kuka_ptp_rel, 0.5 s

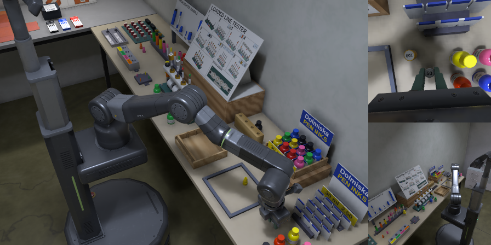R joints 61 72 27 11 76 -63, 411 -681 33, 21 0 -98, 0 -100 0, 21. Torso joints 404. Base. Camera -170 -1174 1088, 33 68 -65, 89 -45 -1

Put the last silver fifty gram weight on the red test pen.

PTP_REL {A1 -5.51, A2 -17.22, A3 27.64, A4 0.12, A5 -11.20, A6 3.54}
GRIP(14.6)
